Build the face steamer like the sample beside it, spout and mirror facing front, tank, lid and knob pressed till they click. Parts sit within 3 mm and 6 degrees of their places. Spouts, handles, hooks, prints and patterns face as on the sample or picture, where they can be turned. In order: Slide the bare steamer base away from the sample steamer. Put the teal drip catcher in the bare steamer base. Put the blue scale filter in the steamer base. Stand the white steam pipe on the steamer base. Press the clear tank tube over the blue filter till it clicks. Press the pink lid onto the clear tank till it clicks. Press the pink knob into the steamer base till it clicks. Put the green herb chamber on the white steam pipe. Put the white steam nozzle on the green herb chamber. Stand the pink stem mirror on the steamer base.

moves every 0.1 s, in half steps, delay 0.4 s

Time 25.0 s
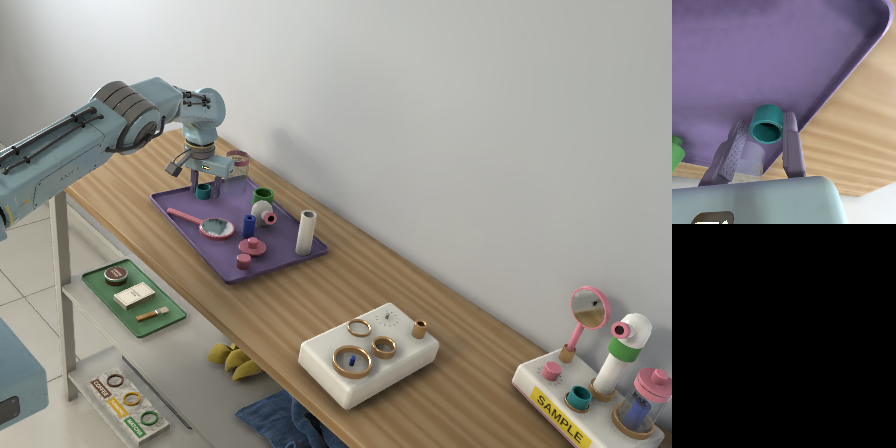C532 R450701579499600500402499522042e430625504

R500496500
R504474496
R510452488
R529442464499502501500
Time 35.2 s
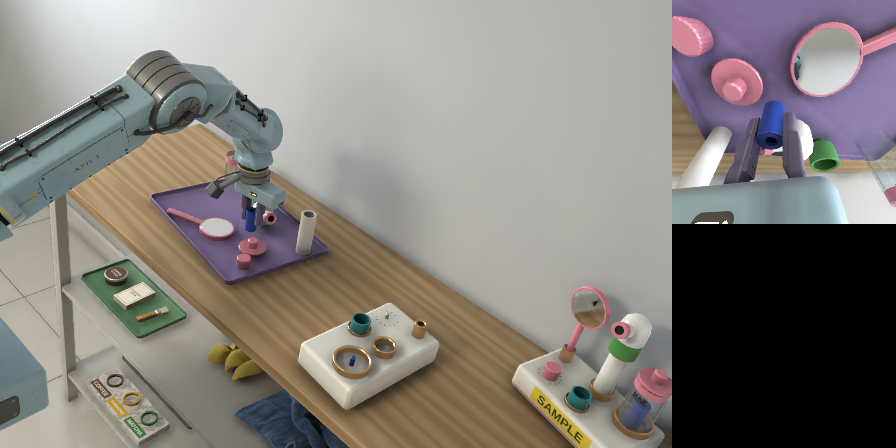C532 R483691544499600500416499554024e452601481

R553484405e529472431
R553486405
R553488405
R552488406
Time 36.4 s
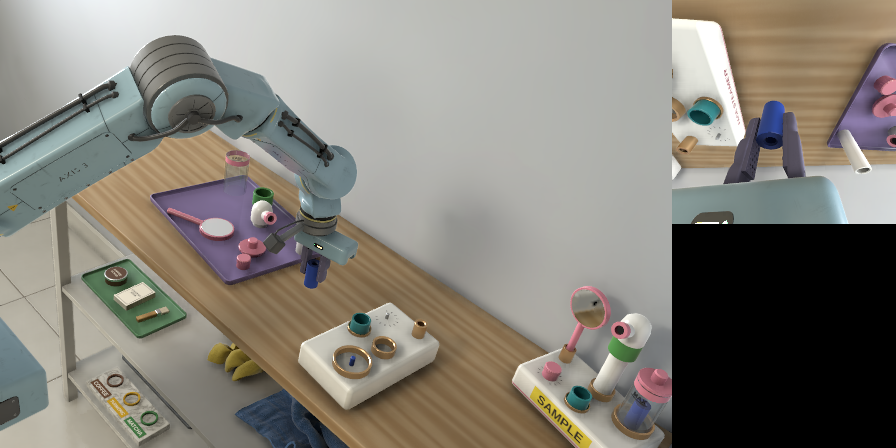C532 R517676483499600501416499554024e465580439

R549506409e520516448
R537516434
R522522460
R509520483499500499500
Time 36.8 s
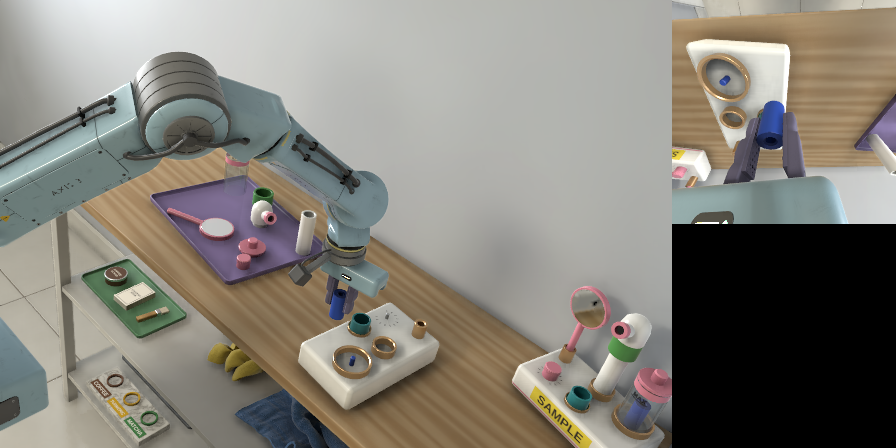C532 R530675460499600501416499554024e470581423

R503514494
R500506500
hold
hold
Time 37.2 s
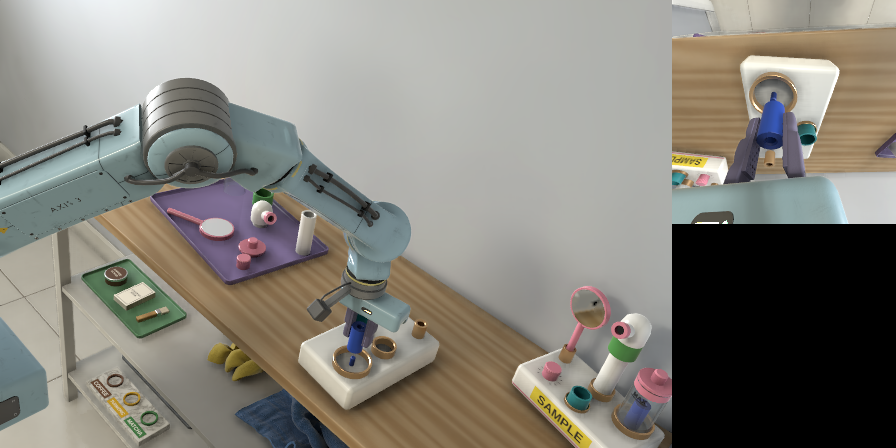C532 R536679449500600501416499554024e473585418

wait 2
R500502500
R499506501
R499510501
R500512503
R501512501
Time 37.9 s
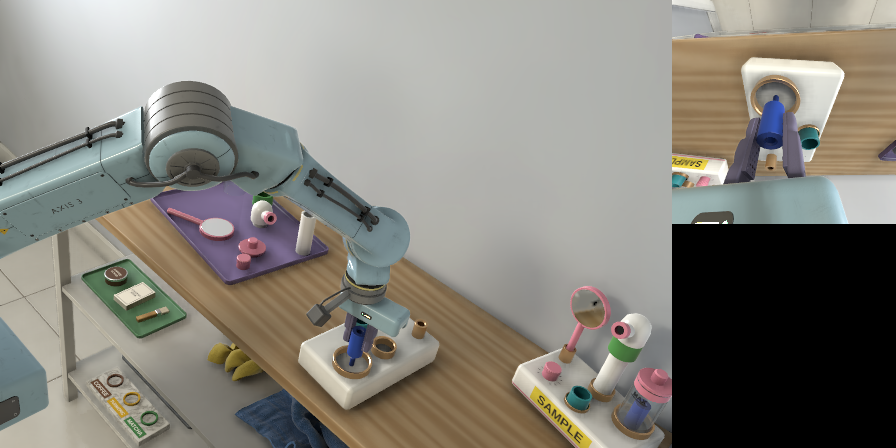C532 R536679449500600500416500554024e473585418

R500510500
R500510500
R500510500
R500510500
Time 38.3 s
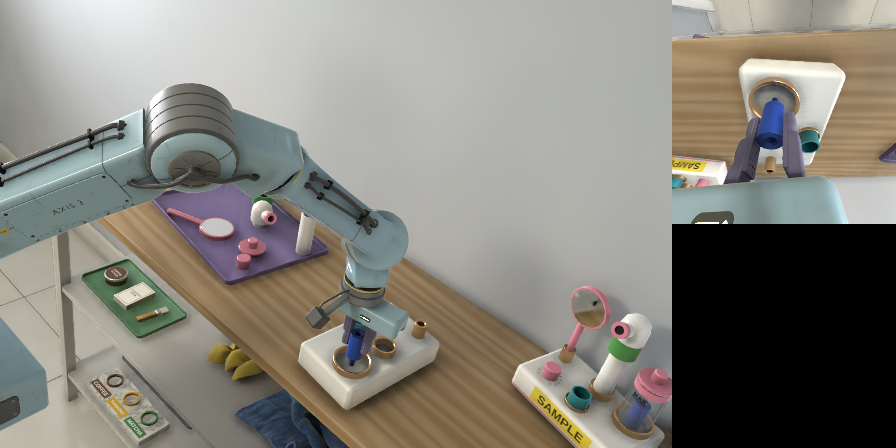C532 R536682450500600500416500554024e474587419

R500510500
R500510500
R500510500
R500508500
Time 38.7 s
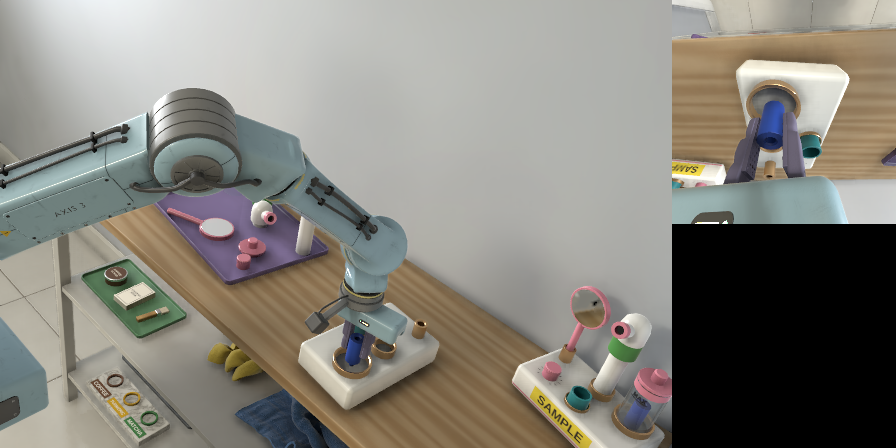C532 R536684450500600500416500554024e475587419

hold
hold
R500502500500500500511
hold
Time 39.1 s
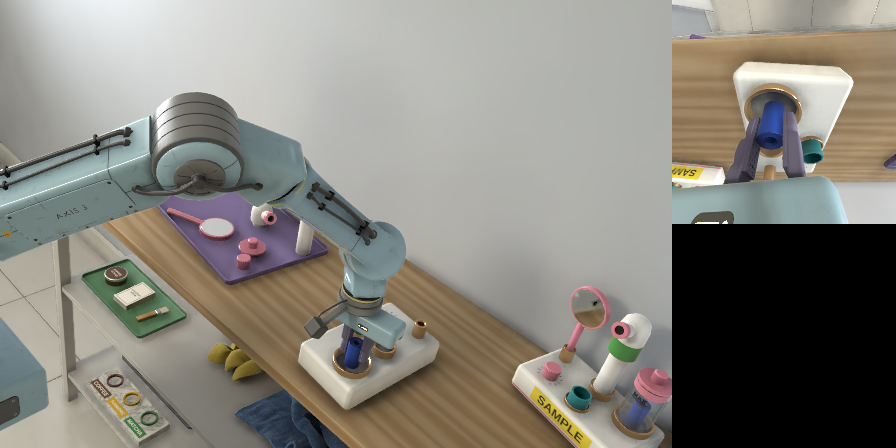C532 R536686450500600500416500554024e475589419

hold
hold
R499500501
R497500503
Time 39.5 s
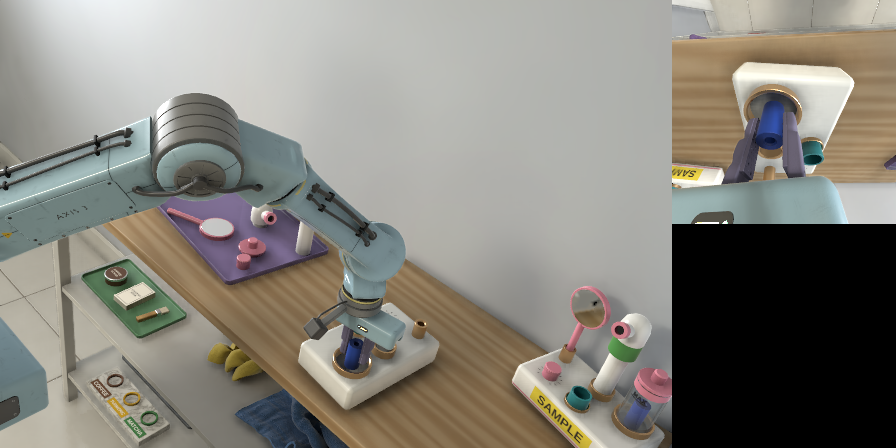C532 R536686450500600500416500554034e475589419

R496486504
R499458501
R495440518
R486440549
R480454580500502500500
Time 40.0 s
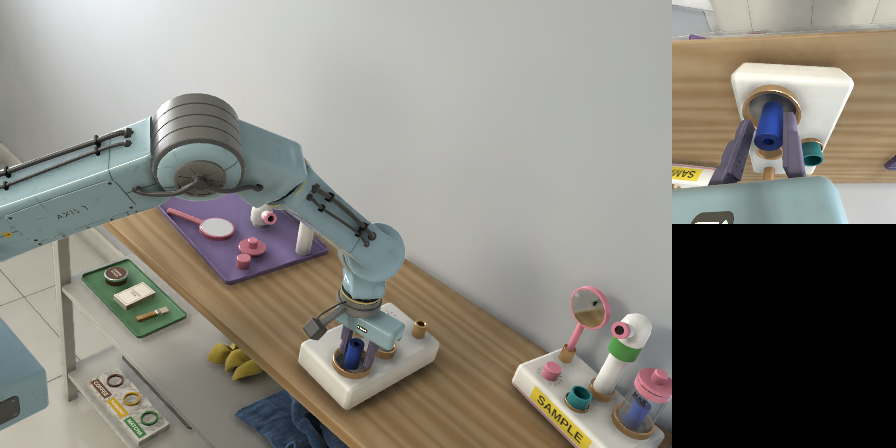C532 R535686450500600500416500554035e475588419

R475472596500506500500
R475486601500506500506
R473492603500506500500
R472496604501506501500
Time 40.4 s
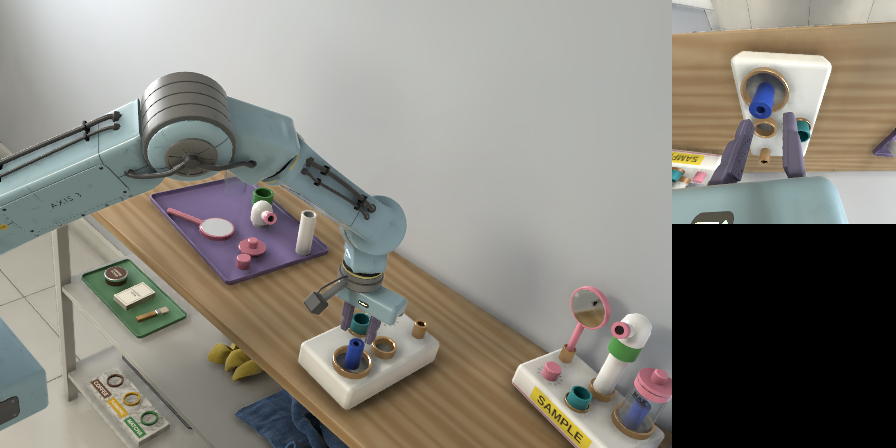C532 R533674457500600500416500554035e470582424

R473498605501506501500e494520558
R473498603500506500500e494524561
R472498604500506500500
R472498604500506500500
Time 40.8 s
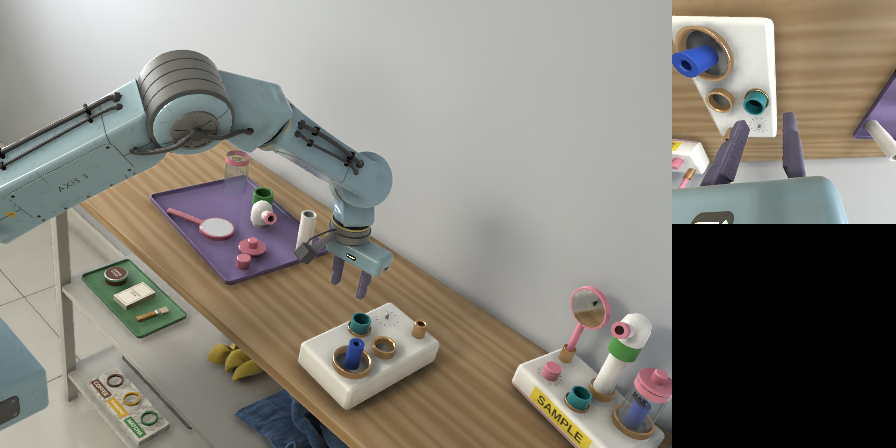C532 R528671477500600500418500558041e468582435

R472500604500506500500
R473500605500506500500
R473502605500506500500
R473508603500506500500
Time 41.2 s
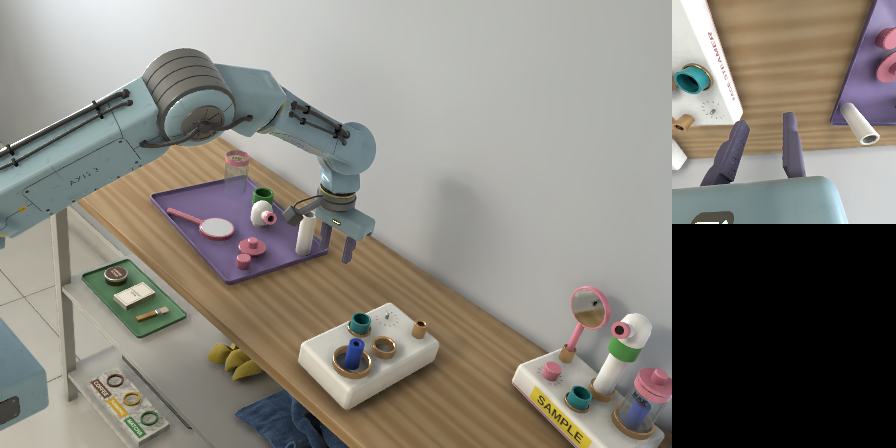C532 R522670500499600501421499561041e467587449

R472514601501506499500
R477518586
R486524555
R494524528
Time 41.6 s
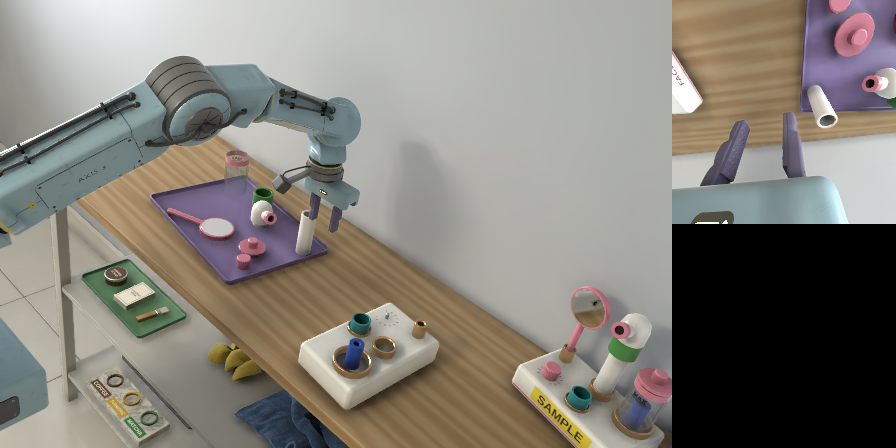C532 R515671526499600500425499566041e462600469

R498518510
R500508503
R500504500
hold
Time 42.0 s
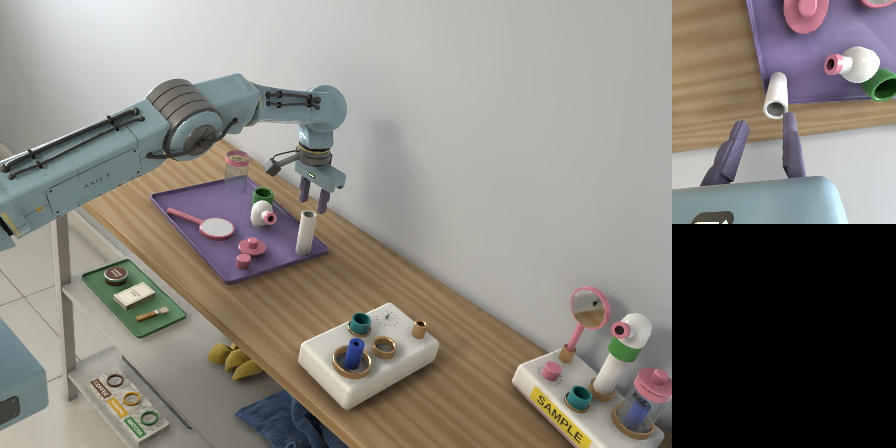C532 R511675541499600500426499567041e459613480

hold
hold
hold
R501520499
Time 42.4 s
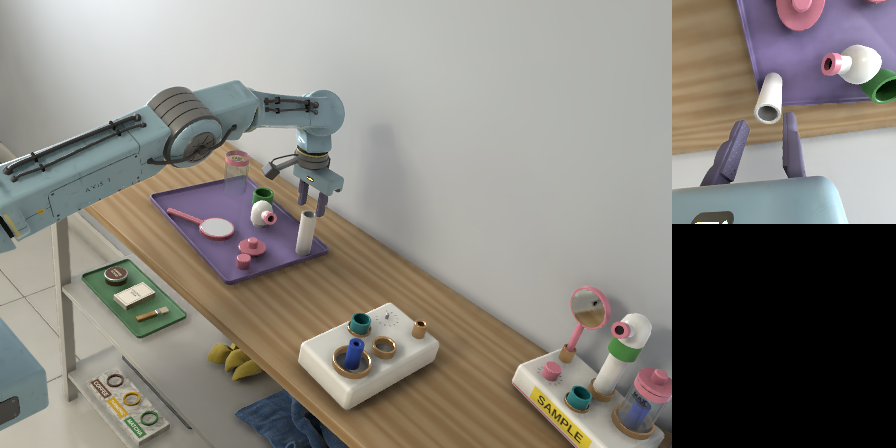C532 R511677542499600501426499567041e459613480

R501540499499500501500
R501550499
R501546501
R501534499
R503518497500500500482
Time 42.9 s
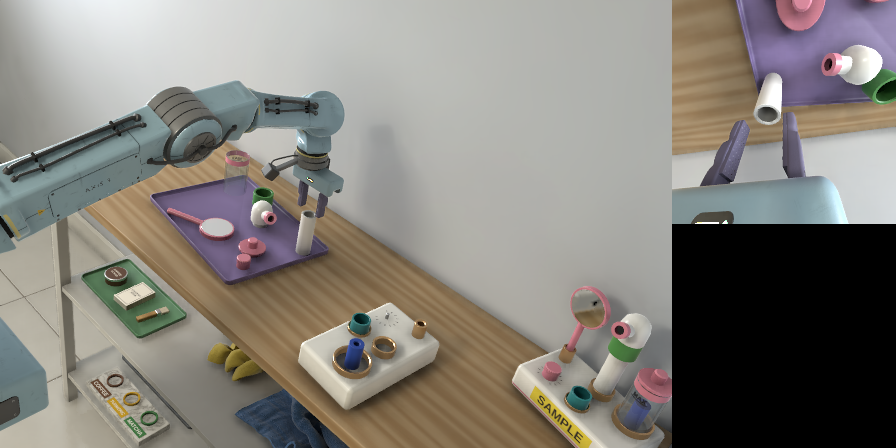C532 R511680542499600500426499567041e460616480

R503506497
hold
hold
hold
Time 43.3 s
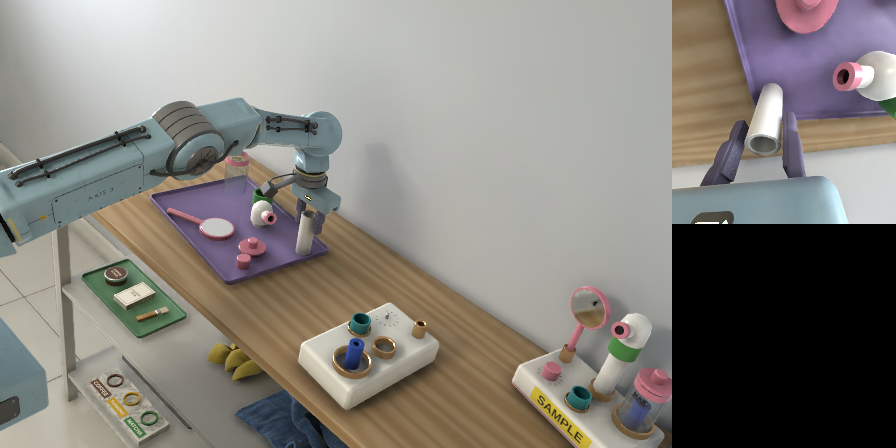C532 R511689542499600500426499567041e461620480

hold
R500496500
R503476494500502500490
R507452485500504500500
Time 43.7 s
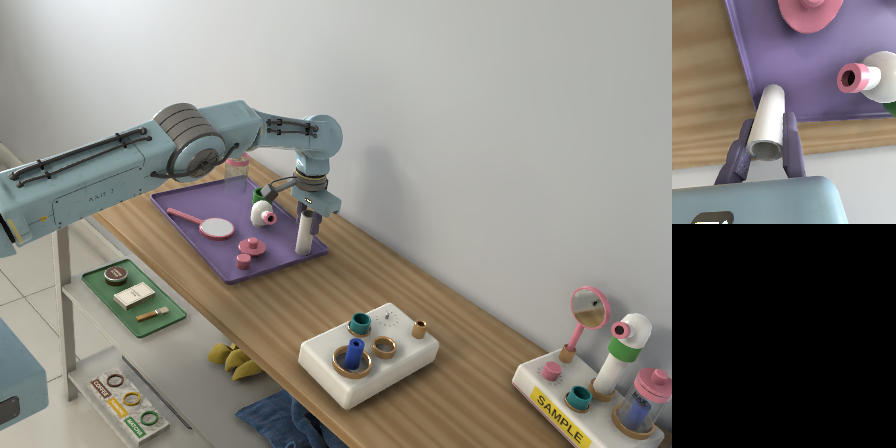C532 R511689541499600500426499567030e461620480

R521440461500516500500
R534442437500534500500
R543454420500548500500
R547466413500558500500e524452441
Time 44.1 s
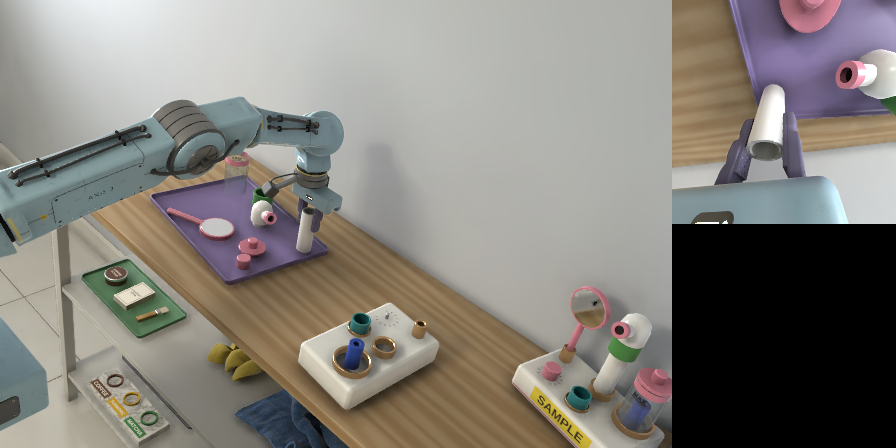C532 R512684540499600500427499569030e461616479

R549478412500562500500
R549482409500562500500
R547484411500560500500
R547486411500560500500
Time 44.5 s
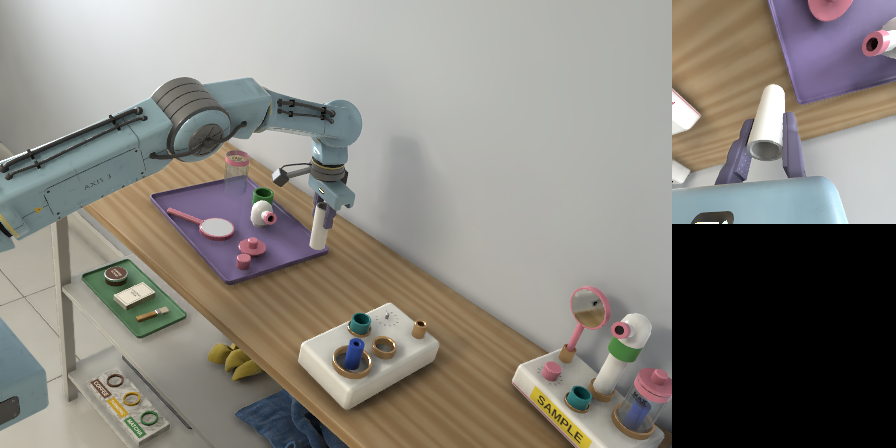C532 R519674526499600500449499586030e463606472

R549488409500562500500
R547488411499562501500
R549488409500562500500
R549488409500562500500
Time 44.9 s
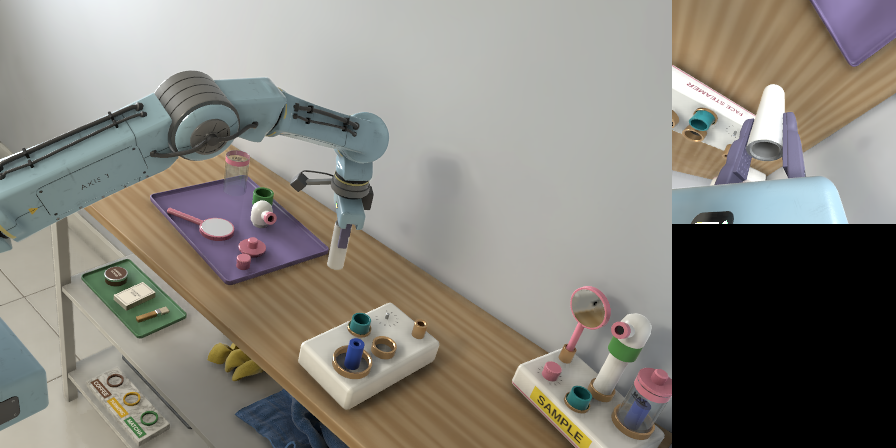C532 R530670507499600501494499600030e468598460

R549490409500562500500
R549494412500560500500
R547500413500550500500
R544508419500540500500
